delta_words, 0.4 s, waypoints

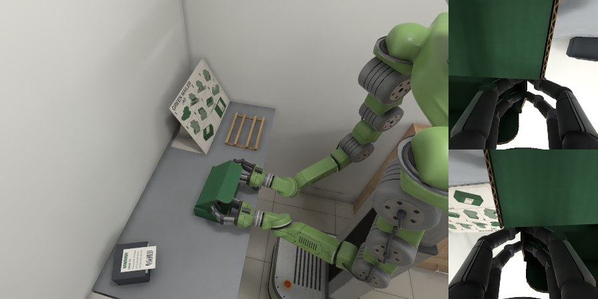R 18 906 663, -93 -4 37, -37 -5 -93, 0, tips 19 -8 146, 18 5 146, -18 6 146, -18 -6 145. L -43 908 481, -96 -3 28, -28 5 -96, 2, tips 18 12 146, 18 -6 146, -18 -9 146, -18 9 146. Base. Camera 1016, -1 77 64, 100 1 0

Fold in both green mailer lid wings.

R left 1 down 3 tipright 1t500519490i500475485m500473483r500525485 L right 25 down 5 near 14 tipnear 3 ccw 1 tipright 1 open 18t500505500i500487500m500491500r500507500 B500500500
